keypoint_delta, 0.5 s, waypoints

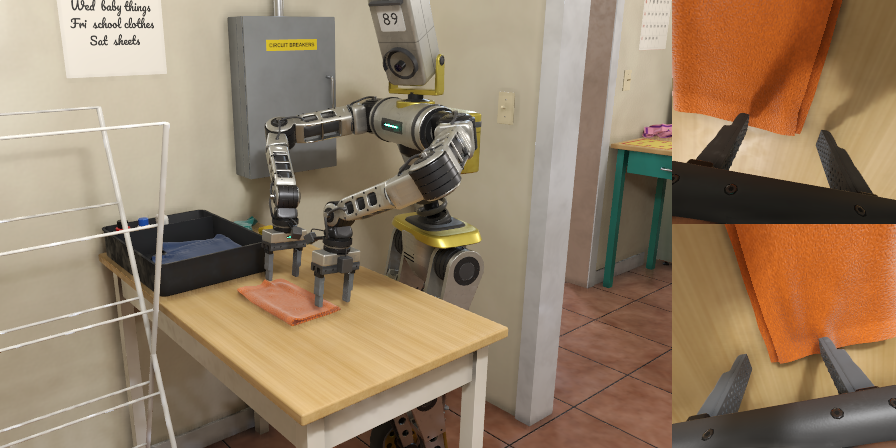R -150 600 1591, -8 99 -6, -79 -10 -60, 73. L -15 600 1415, -9 99 -6, 79 11 60, 72. Base. Camera 631, 0 28 96, 100 1 0

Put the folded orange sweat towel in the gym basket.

R501495499504498501502501504 L500495498505498506505503505
